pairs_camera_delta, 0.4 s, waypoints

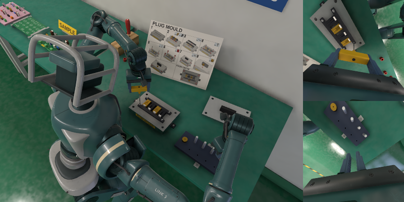R 269 202 817, -3 62 78, 93 -27 24, 16. L -59 -57 1029, -2 60 80, -100 7 -7, 75. Base. Camera 944, 2 -61 -79

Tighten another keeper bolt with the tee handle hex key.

R: position x=+0 y=+0 z=+0 | L: position x=-4 y=+2 z=-1 rotation rx=+0.8 ry=-30.8 rz=-38.5 grip=-10
